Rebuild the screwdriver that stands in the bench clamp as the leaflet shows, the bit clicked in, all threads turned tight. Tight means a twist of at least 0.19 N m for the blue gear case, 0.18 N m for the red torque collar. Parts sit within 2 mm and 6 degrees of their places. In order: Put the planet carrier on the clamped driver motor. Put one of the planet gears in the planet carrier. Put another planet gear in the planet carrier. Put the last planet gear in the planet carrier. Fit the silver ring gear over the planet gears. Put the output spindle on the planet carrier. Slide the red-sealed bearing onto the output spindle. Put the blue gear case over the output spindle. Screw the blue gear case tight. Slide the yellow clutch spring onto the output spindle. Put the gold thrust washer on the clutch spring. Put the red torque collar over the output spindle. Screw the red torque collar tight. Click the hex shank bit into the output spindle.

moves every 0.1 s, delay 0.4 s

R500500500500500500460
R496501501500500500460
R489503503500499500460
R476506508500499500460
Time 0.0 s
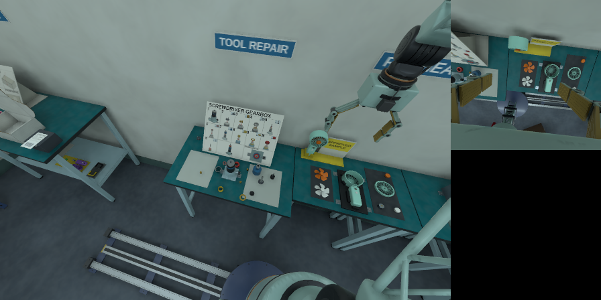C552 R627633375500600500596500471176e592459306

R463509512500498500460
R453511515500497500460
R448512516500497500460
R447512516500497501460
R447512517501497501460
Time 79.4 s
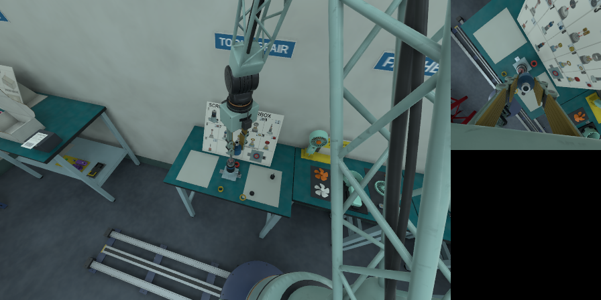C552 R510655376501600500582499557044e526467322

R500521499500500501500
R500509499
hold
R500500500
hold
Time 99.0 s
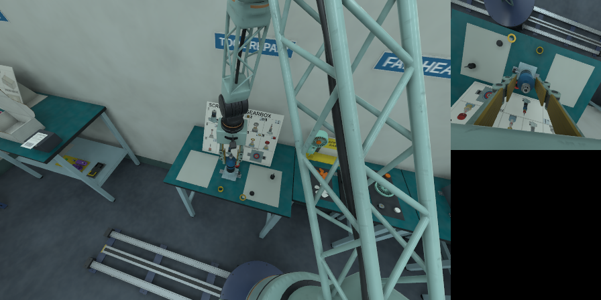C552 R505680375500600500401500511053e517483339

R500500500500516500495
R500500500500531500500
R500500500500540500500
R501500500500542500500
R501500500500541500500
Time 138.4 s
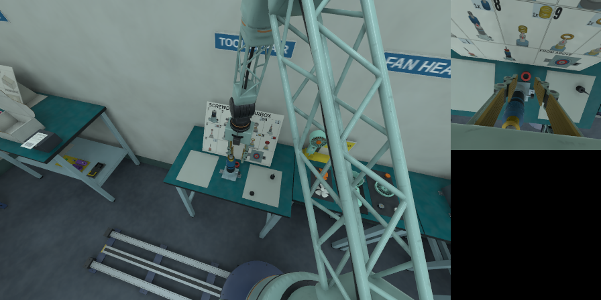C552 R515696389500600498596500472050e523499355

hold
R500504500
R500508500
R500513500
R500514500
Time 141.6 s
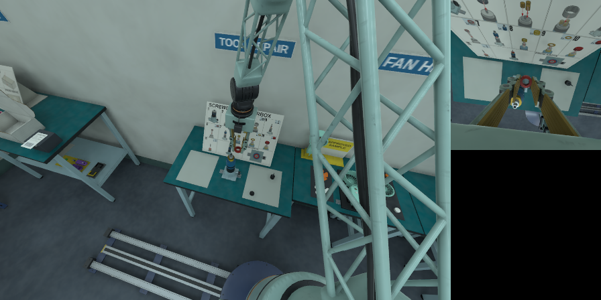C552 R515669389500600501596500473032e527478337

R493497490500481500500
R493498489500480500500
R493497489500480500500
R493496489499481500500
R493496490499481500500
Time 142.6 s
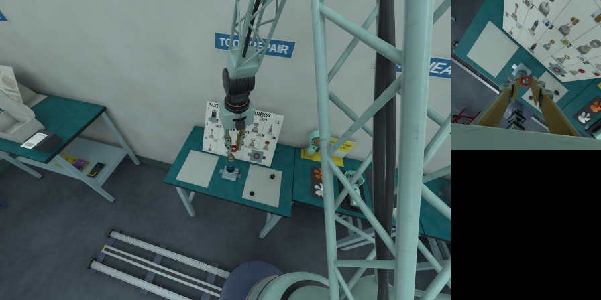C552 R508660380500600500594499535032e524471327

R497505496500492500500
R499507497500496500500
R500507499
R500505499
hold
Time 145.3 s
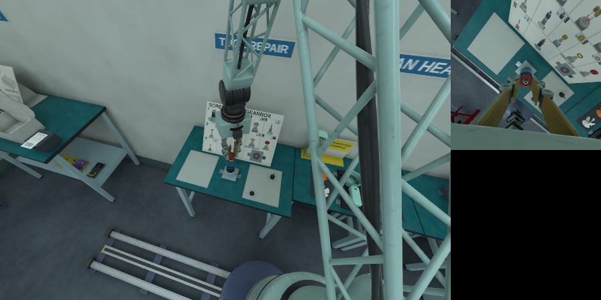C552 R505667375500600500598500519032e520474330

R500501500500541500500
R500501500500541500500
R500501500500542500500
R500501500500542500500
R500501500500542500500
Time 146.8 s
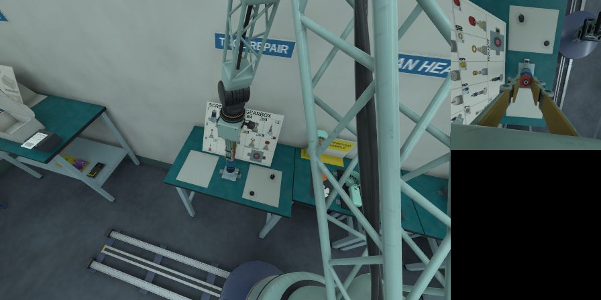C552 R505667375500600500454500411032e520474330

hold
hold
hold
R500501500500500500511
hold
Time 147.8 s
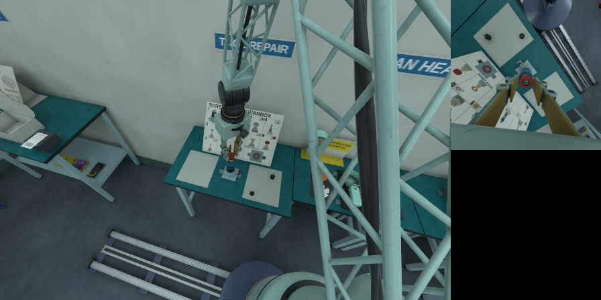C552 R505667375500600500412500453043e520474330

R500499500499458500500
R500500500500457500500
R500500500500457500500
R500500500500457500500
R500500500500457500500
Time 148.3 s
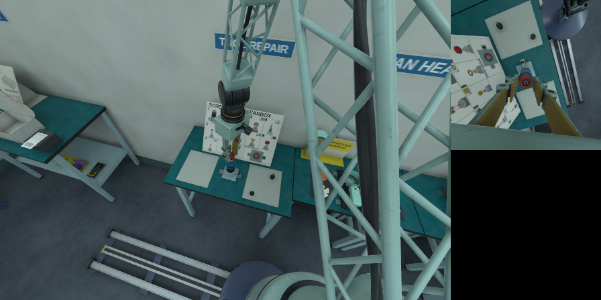C552 R505667375500600500436500423043e520474331

R501500500500457500500
R500500500500457500500
R500500500500458500500
R500500500500458500500
R500500500500457500500
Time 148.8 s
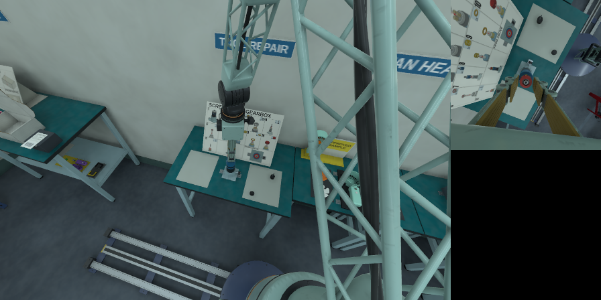C552 R505667375500600500509500400043e520474331

R500500500499457500500
R500500500500458500500
R500500500500458500500
R500500500500457500500
R500500500500457500500
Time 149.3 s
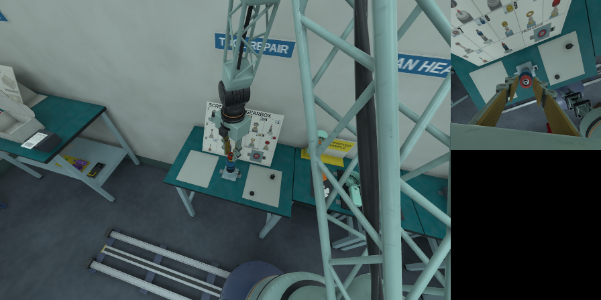C552 R505667375500600500581500441043e520474330

R500500500500458500500
R500500500500458500500
R500500500500457500500
R500500500500457500500
R500500500500458500500
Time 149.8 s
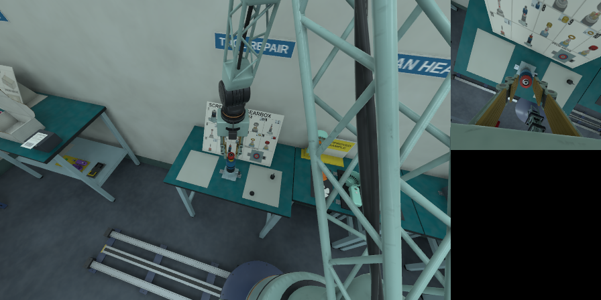C552 R505667375500600500600500507043e520474330

R500500500500458500500
R500500500500457500500
R500500500500457500500
R500500500500457500500
R500500500500457500500
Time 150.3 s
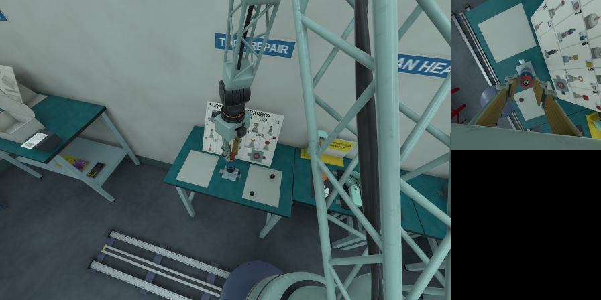C552 R505667375500600500567500574043e520474331

R500500500500458500500
R500500500500458500500
R500500500500458500500
R500500500500457500500
R500500500500457500500
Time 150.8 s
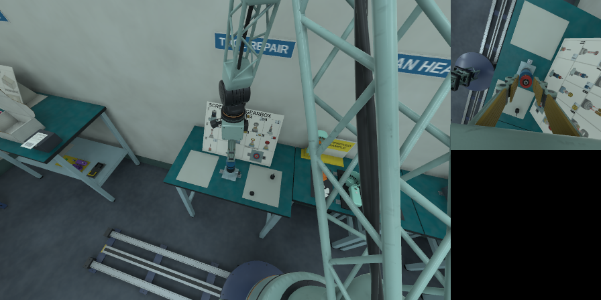C552 R505667375500600500495500600043e520474331

R500500500500457500500
R500500500500458500500
R500499500500458500500
R500500500500458500500
R500500500500457500500
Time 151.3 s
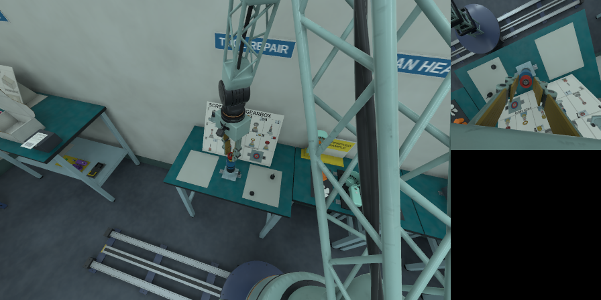C552 R505667375500600500422500563043e520474331

R500500500500466500500
R500500500500483500500
hold
hold
R501500500500500500478
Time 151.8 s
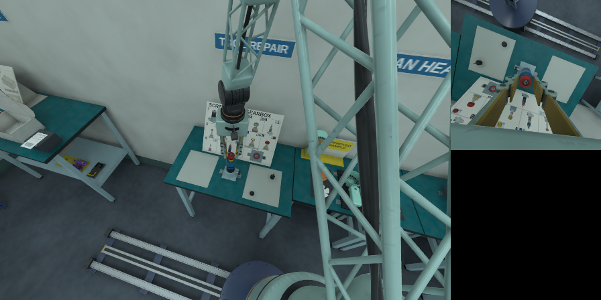C552 R505667375500600500400500499043e520474330

hold
hold
hold
hold
hold
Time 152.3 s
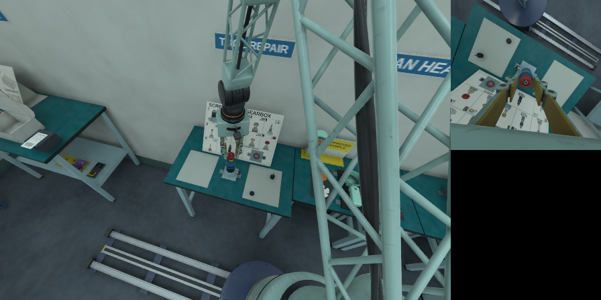C552 R506667375500600500400500490043e520474330

R500500500500510500500
R500500500500526500500
R500500500500538500500
R500500500500542500500
R500500500500543500500
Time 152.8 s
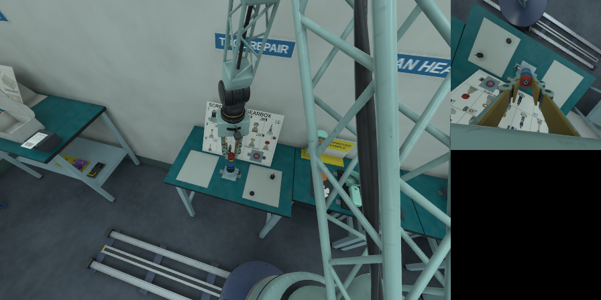C552 R505667375500600500400500495032e520474330

R500500500500543500500
R500500500500543500500
R500500500500542500500
R500500500500542500500
R500500500500543500500
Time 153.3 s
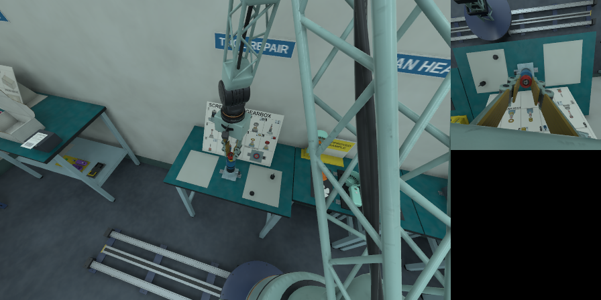C552 R505667375500600500418500557032e520474331

R500500500500543500500
R500500500500543500500
R500500500500542500500
R500500500500542500500
R500500500500542500500
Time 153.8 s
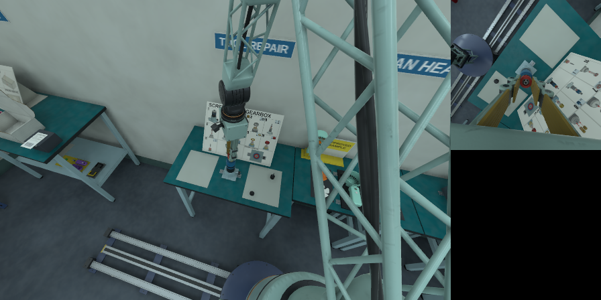C552 R505667375500600500481500598032e520474331

R500500500500542500500
R500500500500543500500
R500500500500543500500
R500500500500542500500
R500500500500542500500
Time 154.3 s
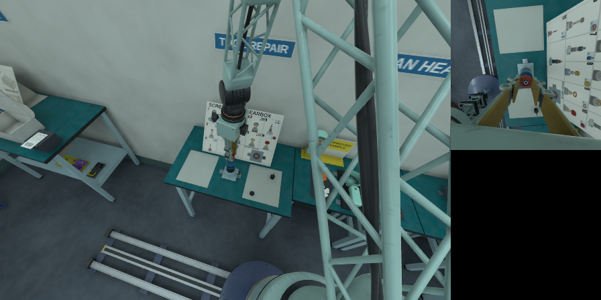C552 R505667375500600500554500584032e520474331

R500500500500543500500
R500500500500543500500
R500500500500542500500
R500500500500542499500
R500500500500542499500
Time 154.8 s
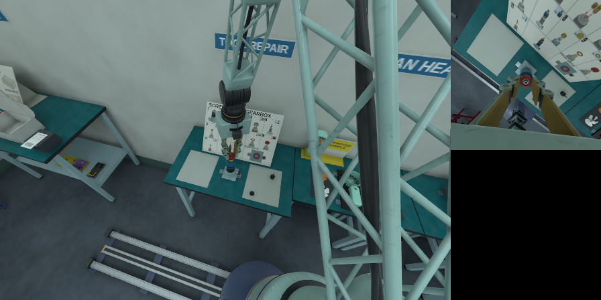C552 R505667375500600500597500522032e520474331

R500500500500543500500
R500500500500543500500
R500500500499542500500
R500500500499542500500
R500500500500543500500
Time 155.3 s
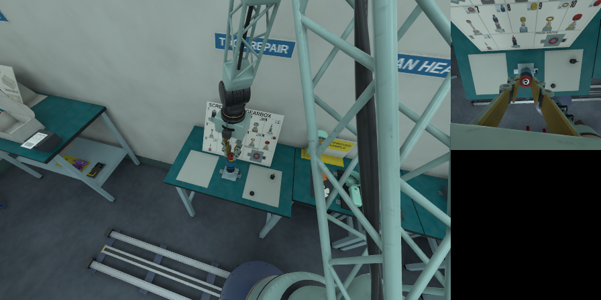C552 R505667375500600501581501442032e520474331

R500500500500543500500
R500500500500542500500
R500500500499542500500
R500500500499543500500
R500500500500543500500
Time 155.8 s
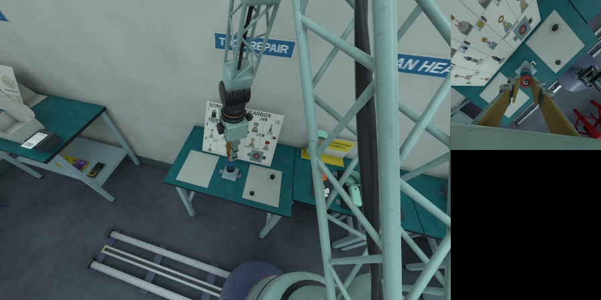C552 R505667375500600501525501403032e520474331

R500500500500543500500
R500500500499542500500
R500500500499542500500
R500500500500533500500
R500500500500517501500
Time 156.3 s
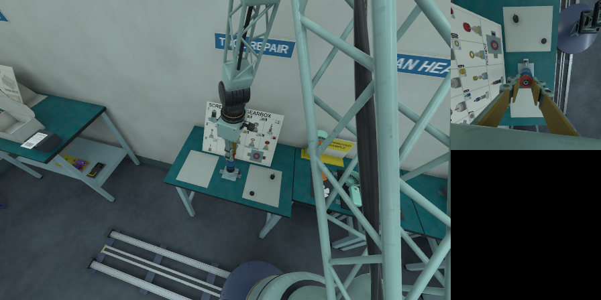C552 R505667375500600501451501413032e520474331

hold
hold
R500500500500500500500
hold
hold
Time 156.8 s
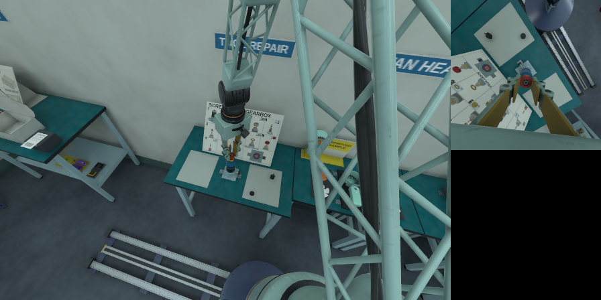C552 R505667375500600500413500450032e520475331

hold
R500500500500500500511
hold
hold
hold
hold
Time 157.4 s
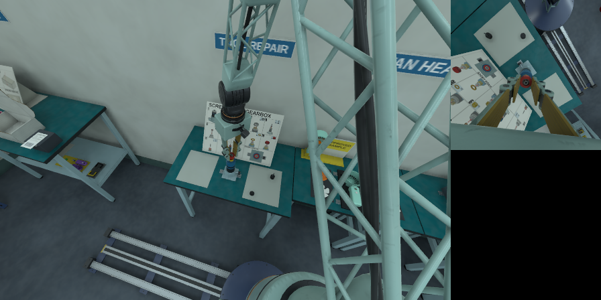C552 R505667375500600500413500450032e520475331

hold
R500500500500491500500
R500500500500475500500
R500500500500462500500
R500500500500457500500
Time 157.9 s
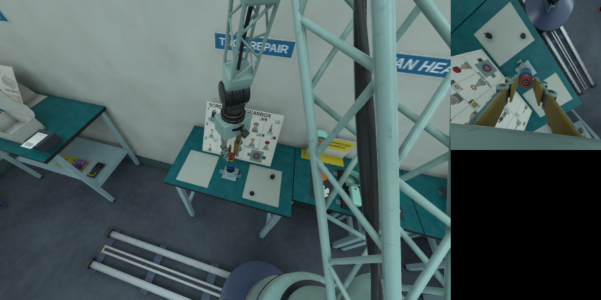C552 R505667375500600500413500450043e520474331

R500500500500457500500
R500500500500457500500
R500499500500457500500
R500499500500457500500
R500500500500457500500
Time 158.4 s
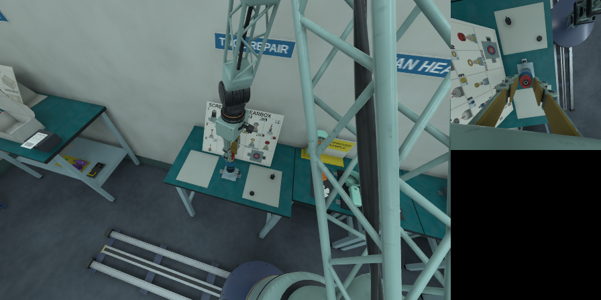C552 R505667375500600500452500412043e520474331

R500501500500457500500
R500500500500458500500
R500500500500458500500
R500500500500457500500
R500500500500457499500
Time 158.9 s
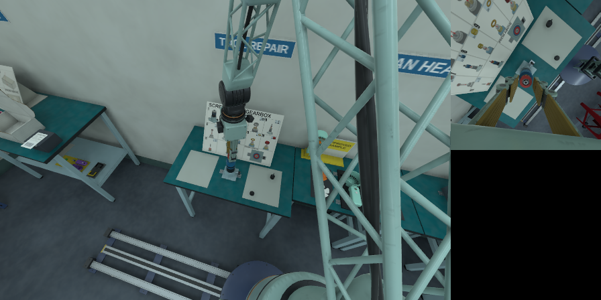C552 R505667375500600500535500406043e520474331

R500500500500457499500
R500500500500458500500
R500500500500458500500
R500500500500457500500
R500500500500457500500
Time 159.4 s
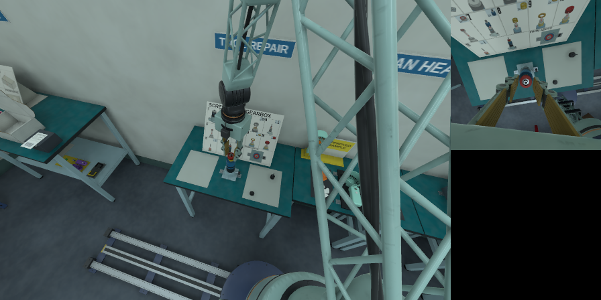C552 R505667375500600500587500450043e520474331

R501500501500457500500
R500500500500458500500
R500500500500458500500
R500500500500457500500
R500500500500457500500
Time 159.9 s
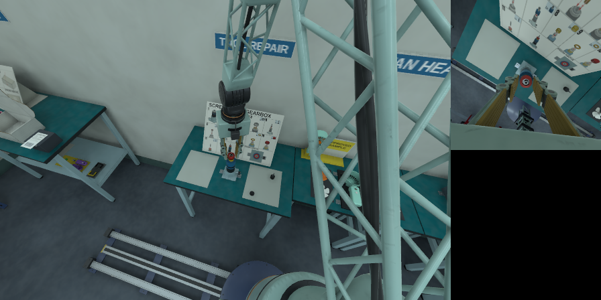C552 R505667375500600500597500525043e520474330

R500500500500457500500
R500500500500457500500
R500500500500457500500
R500500500500458500500
R500501500500458500500
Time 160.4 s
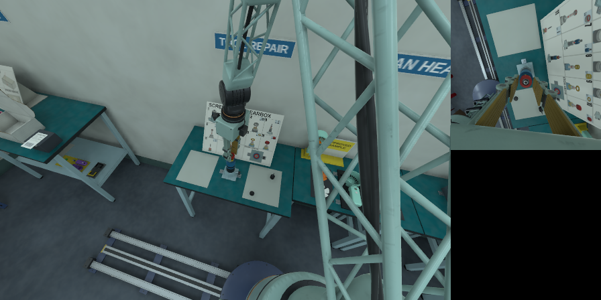C552 R505667375500600500545500589043e520475331

R500500500500457500500
R500499500500457500500
R500500500500457500500
R500500500501458500500
R500500500501458500500
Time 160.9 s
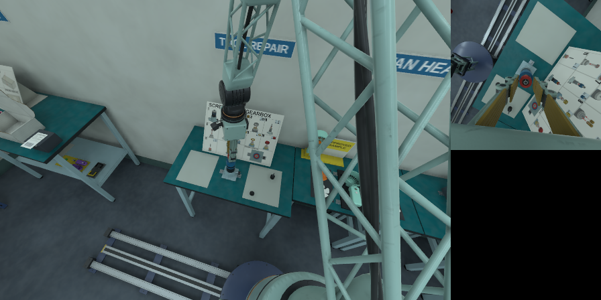C552 R505667375500600500477500597043e520475331

R500500500500457500500
R500500500500457500500
R500500500500458500500
R500500499500458500500
R500500500500466500500
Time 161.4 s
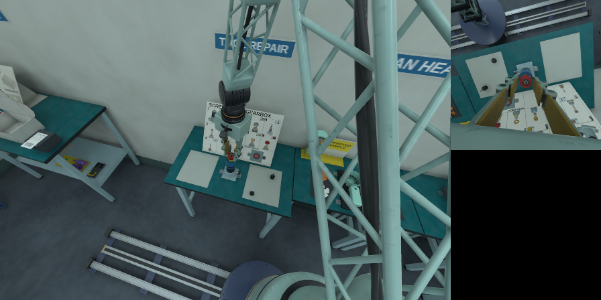C552 R505667375500600500416500554043e520474331

R500500500500483500500
R500500500500496500500
hold
R500500500500500500478
hold
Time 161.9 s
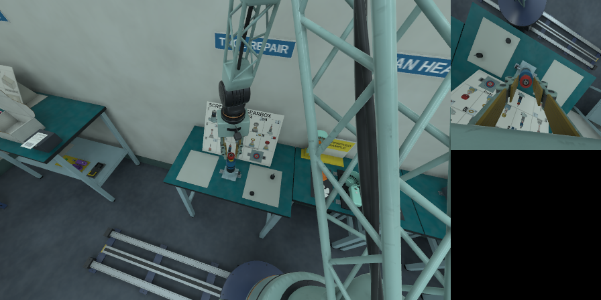C552 R505667375500600500401500487043e520474331

hold
hold
hold
hold
R500500500500510500500
